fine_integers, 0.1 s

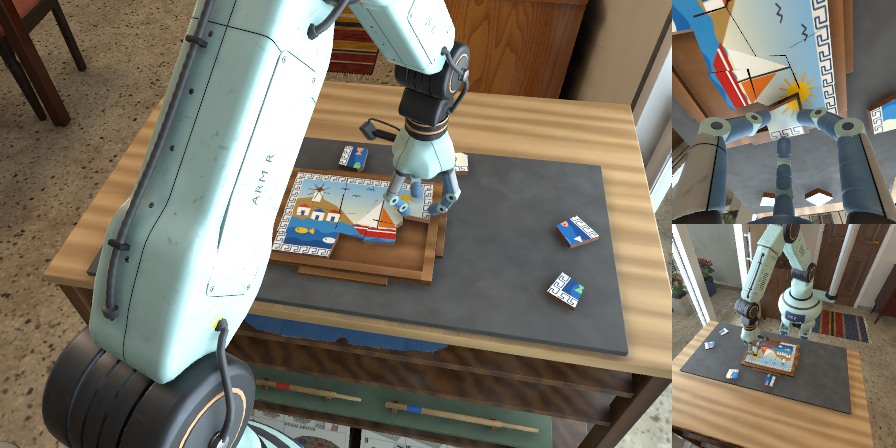R 470 -127 62, 0 1 -100, 75 -67 -1, 35, tips 0 -26 146, 22 13 146, -22 13 146. Base. Camera -158 -209 718, 63 22 -75, 28 -96 -5
47027,-12723,6175,-28596,-12807,0,3482,0,-2555,14577,2204,1266,14579,-2187,1265,14570,0,0,0

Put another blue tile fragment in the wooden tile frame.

47009,-12719,5903,-28707,-12856,31,2026,0,-2152,14475,1702,965,14380,-1686,963,14371,1,-4,0
